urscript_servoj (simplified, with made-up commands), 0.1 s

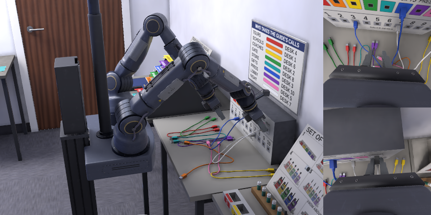R joints -1 43 5 90 -59 28 48, 637 -178 160, 52 -1 -85, -1 -100 0, 14. L joints -43 46 -21 106 -56 19 77, 520 23 144, 50 0 -86, 0 -100 0, 28. Torso joints 531. Base. Camera -92 -1559 938, 18 90 -40, 98 -22 -3
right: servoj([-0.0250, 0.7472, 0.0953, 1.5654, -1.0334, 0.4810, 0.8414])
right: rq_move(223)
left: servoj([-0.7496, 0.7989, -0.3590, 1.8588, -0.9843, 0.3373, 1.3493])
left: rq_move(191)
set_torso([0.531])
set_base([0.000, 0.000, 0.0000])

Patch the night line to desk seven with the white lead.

right: servoj([-0.0232, 0.7442, 0.0944, 1.5690, -1.0351, 0.4713, 0.8441])
right: rq_move(191)
left: servoj([-0.7524, 0.7976, -0.3610, 1.8612, -0.9856, 0.3362, 1.3516])
